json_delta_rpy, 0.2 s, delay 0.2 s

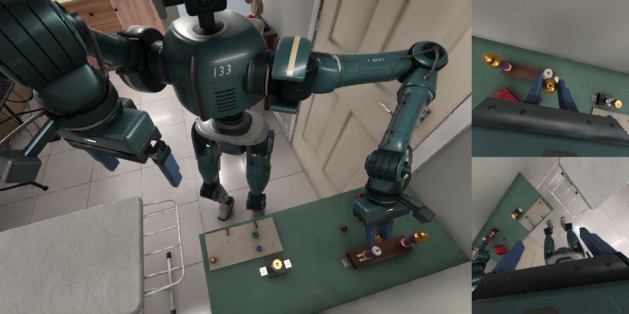R 416 25 1321, 0 0 -100, 0 -100 0, 110. L 309 505 1012, 43 27 -86, 53 -85 0, 29. Base. Camera 538 243 1609, -52 -22 -82, -29 96 -8

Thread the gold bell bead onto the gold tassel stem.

{"left": {"position": {"x": 0.4, "y": -0.3, "z": 0.5}, "grip": 0.00}}
